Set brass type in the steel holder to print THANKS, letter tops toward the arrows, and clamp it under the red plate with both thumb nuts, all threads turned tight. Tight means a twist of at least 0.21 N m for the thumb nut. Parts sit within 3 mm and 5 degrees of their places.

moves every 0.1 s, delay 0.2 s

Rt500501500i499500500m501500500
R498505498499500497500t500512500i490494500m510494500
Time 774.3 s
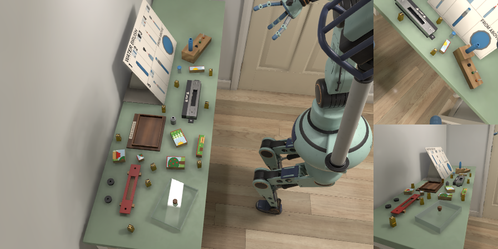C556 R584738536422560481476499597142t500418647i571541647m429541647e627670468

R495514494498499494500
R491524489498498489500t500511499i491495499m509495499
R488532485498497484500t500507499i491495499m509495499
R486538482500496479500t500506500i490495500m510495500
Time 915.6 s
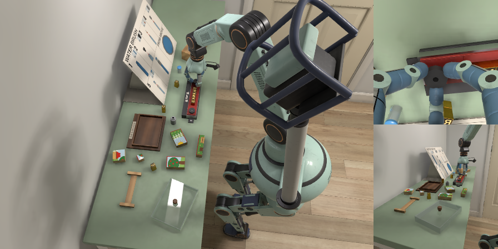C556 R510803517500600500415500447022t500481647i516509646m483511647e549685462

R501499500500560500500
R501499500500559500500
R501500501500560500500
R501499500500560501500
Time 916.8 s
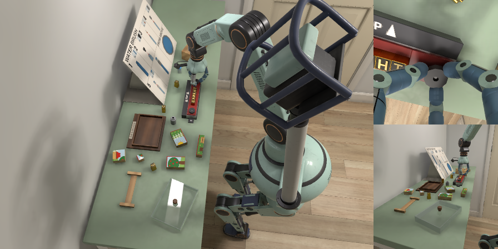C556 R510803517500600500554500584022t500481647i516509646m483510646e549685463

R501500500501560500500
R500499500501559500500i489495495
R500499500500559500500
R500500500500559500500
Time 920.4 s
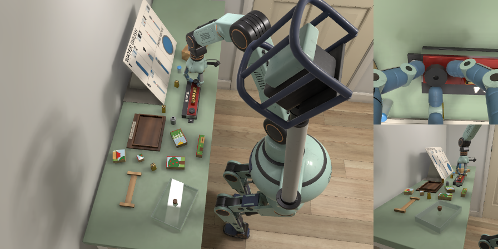C556 R510802517500600500461500408030t500477647i520512647m480511647e549685462

R500502500500444500500
R500502500500465500500
R500501500500488500500
hold
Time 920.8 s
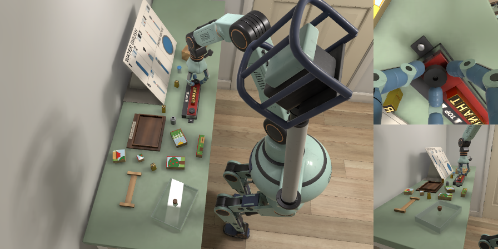C556 R510803517500600500534500406030t500477647i520512647m480511647e549685462

hold
Rt500506500i496497500m505498500
R500500500500501500500
R500500500500502500500t500506500i496498500m505497500
R500500500500507500500t500502499i499500499m501499499
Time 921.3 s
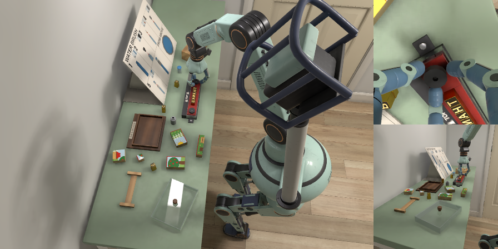C556 R510803517500600500536500407026t500479647i519511647m482511647e549685462

R500500500500527500500t500505497i495497497m505496497
R500500500500547500500t500508496i491495495m509494495
R500500500500557500500t500510496i488494495m512492494
R500500500500559500500m511492494
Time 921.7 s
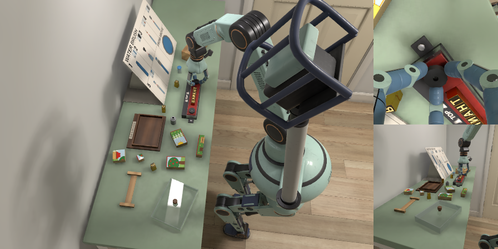C556 R510803517500600500508500400023t500481647i518509646m483510647e549685462

R500499500500560500500
R500499500500560500500
R500500500500560500500
R500500500500560500500
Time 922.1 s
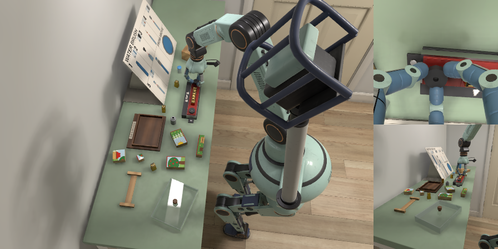C556 R510803517500600500428500430022t500482647i517509646m484510646e549685463

R500500500500559500500
R500500500500559500500
R500500500500560500500i488496494
R500500500500560500500
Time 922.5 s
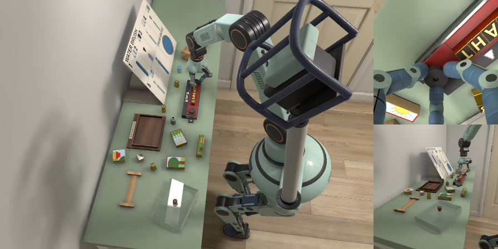C556 R510803516500600500401500512022t500482647i517509646m484510646e549685463

R501500500500559500500
R501500500500559500500
R501500500500559500500
R501500500500560500500
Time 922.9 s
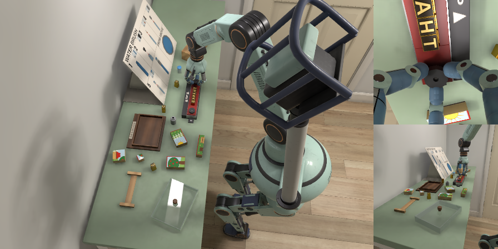C556 R510803516500600500447500585022t500482647i517509646m484510646e549685463

R501500500500560500500
R501500500500559500500i488496495m510491495
R501500500500559500500
R501500500500559500500
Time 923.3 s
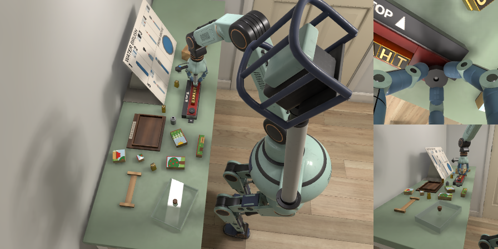C556 R510803516500600500534501594022t500482647i517509646m484510646e549685463

R501500500500559500500
R501500500500559500500
R501500500500559499500
R501500499500560499500
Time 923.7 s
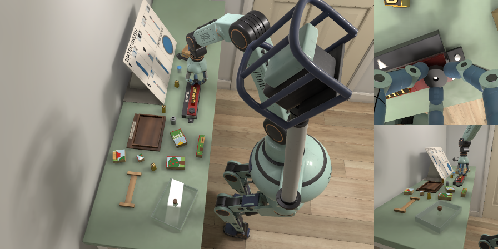C556 R510803517499600500594501533022t500481647i517509646m484510647e549685463

R501500499500560500500
R501500499500556500500
R500500499500534500500
R500500499500512500500
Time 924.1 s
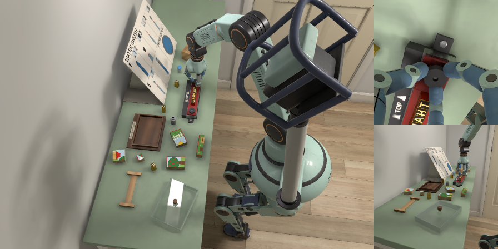C556 R510803517499600500585500448022t500481647i516509646m484509647e549685463

hold
hold
R500500500500499499500t500507497i492497497m508494496
R500499500500494499500t500502499i497499499m503498499
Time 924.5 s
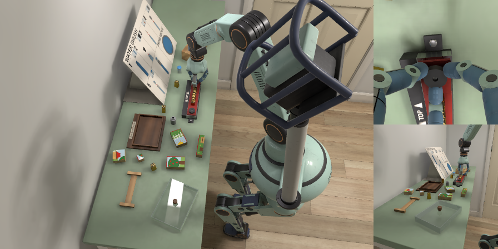C556 R510803517499600500573500431022t500481647i516509646m484509647e549685463

R500498499500473500500t500499500i501501500m499500500
R500497499500452500500t500497500i503501500m497502500
R500497500500443500500t500497500i503502500m497502500
R500498500500441500500
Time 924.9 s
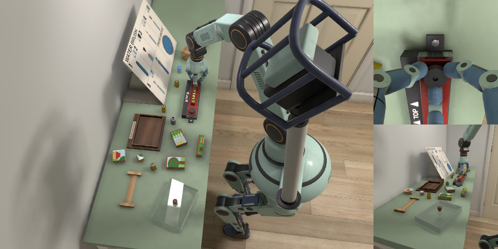C556 R510803517500600500589500454025t500479647i518510646m482509647e549685462

R500499500500440500500t500498500i501500500
R500500500499440500500i501500500
R500500500499441500500
R500500501500441500500
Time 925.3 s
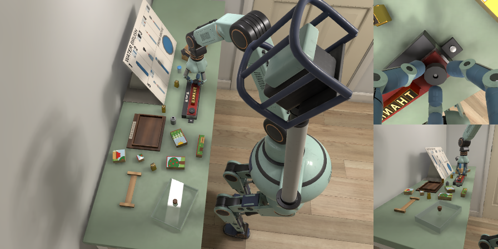C556 R510802516500600500592500540031t500477647i520511646m480511647e549685462

R500500500500441500500
R500500500500441500500
R500500500500441500500
R500500500500441500500
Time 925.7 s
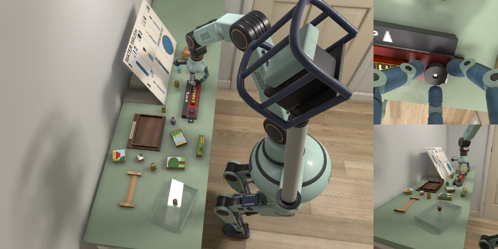C556 R510802517500600500526500596031t500476647i520511646m480511647e549685462

R500500500500440500500
R500500500500440500500
R500500500500440499500
R500501500500440499500
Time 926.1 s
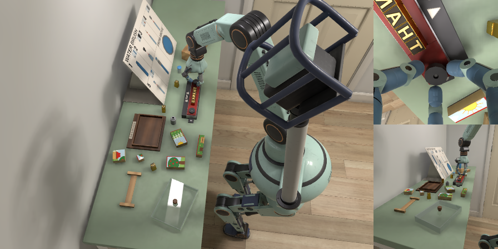C556 R510802517500600500442500581031t500476647i520511646m480511647e549685462

R500501500499441500500
R500500500499440500500
R500499500500441500500
R500500500500441500500
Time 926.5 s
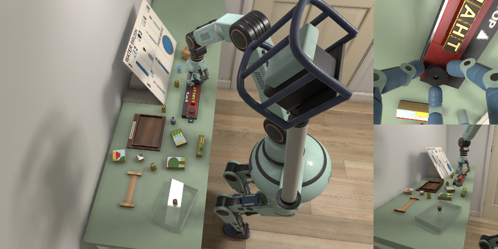C556 R510802517500600500400500505031t500476647i520511646m480511647e549685462

R500500500500440500500
R500500500500440500500
R500500500500440500500
R500500500500441500500
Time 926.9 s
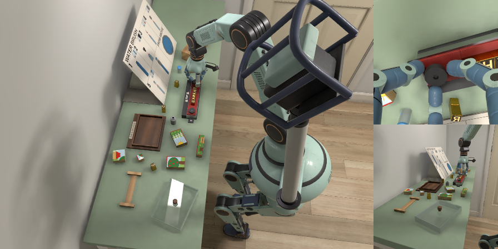C556 R510802517500600500434500425031t500476647i520511646m480511647e549685462

R500502500500441500500
R500503500500445500500
R500502500500466500500
R500501500500488500500
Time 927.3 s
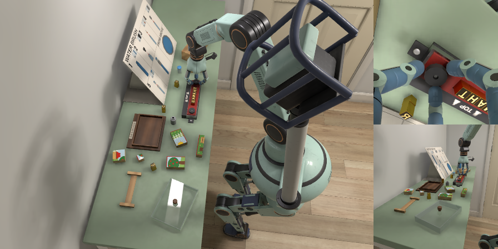C556 R510803517500600500516500401031t500476647i520511646m480511647e549685463

hold
hold
Rt500506499i496498500m506497499
R500499500500501500500
R500499500500502500500t500506499i496498500
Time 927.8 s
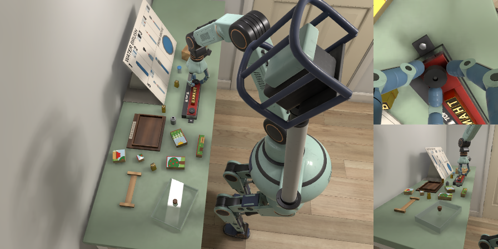C556 R510803517500600500535500407031t500476647i520511646m480511647e549685463

R500500500500506500500t500500499i496498500m501500500
R500500500500526500500t500502499i498499499m503498499
R500500500501548500500t500506498i494497497m507495497
R500500500501558500500t500509497i489496495m511492494
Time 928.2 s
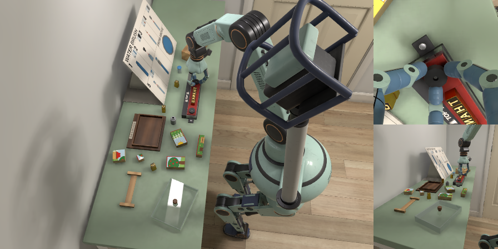C556 R510803517500600500526500404025t500479647i518509647m483510647e549685463

R500500500500559500500t500509496i488496494m512491493
R500500500500559500500
R500500500500560500500t500508497
R500499500500560500500i489497495m511491494
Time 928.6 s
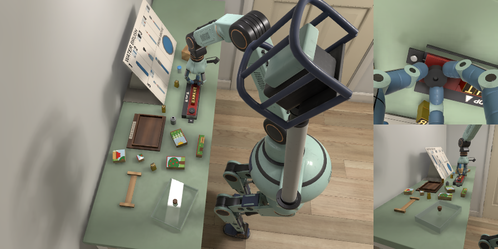C556 R511803517500600500445500416022t500481646i517508646m484510647e549685462

R500499501500560500500
R500500501500559500500
R500500501500560500500
R500500501500559500500
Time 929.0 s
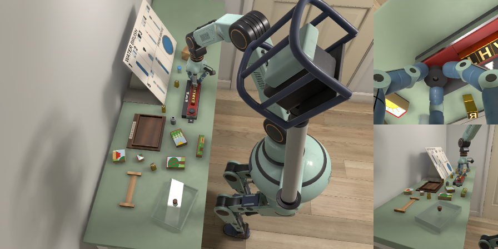C556 R510803516500600500400500491022t500482646i517508646m484510647e548685463

R500500501501560500500
R500500501501560500500i488498495m510490494
R501500501500560500500
R501500501500560501500
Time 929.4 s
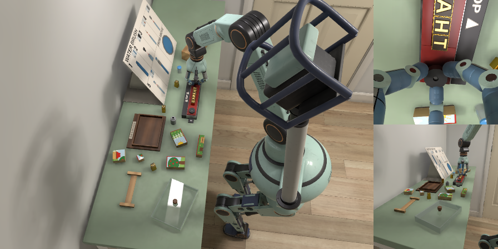C556 R510803516501600500430500571022t500481646i517508646m484510647e548685463

R501500500500560500500
R501500500500559500500
R501500500500559500500
R501500500500560500500
